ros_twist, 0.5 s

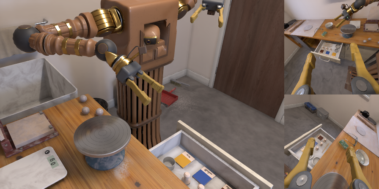R 499 -326 411, 81 29 -51, 41 -90 15, 91. L 379 61 546, 39 -79 -47, -89 -46 4, 100. Camera 942 -726 807, -65 52 -56, 62 78 1

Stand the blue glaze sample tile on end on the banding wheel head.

right_twist: {linear: {x: 0.128, y: 0.122, z: -0.119}, angular: {x: -0.19, y: 0.10, z: 0.55}}
right_gripper: {position: 0.091}
left_twist: {linear: {x: 0.000, y: 0.000, z: 0.000}, angular: {x: 0.00, y: 0.00, z: 0.00}}
left_gripper: {position: 0.100}
